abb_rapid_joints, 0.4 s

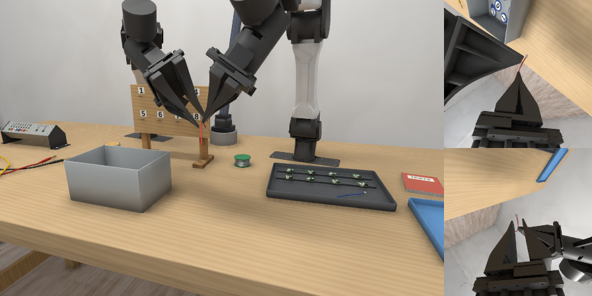R joints 42 41 54 33 63 20, 435 163 1016, 21 81 -55, -66 53 53, 18. L joints 2 13 82 55 65 28, 459 192 1026, 42 -44 -79, -20 81 -56, 0. Camera 876 430 1117, -86 -43 -29, -44 90 -1
T_ROB_R: MoveAbsJ [42.2,40.6,54.4,32.7,62.9,19.7], vmax, fine, tool0;
T_ROB_R: g_MoveTo 17.6;
T_ROB_L: MoveAbsJ [2.4,13.5,82.4,55.4,64.8,28.2], vmax, fine, tool0;
T_ROB_L: g_MoveTo 0.0;

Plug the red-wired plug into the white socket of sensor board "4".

T_ROB_R: MoveAbsJ [42.5,44.6,48.7,35.1,62.9,19.6], vmax, fine, tool0;
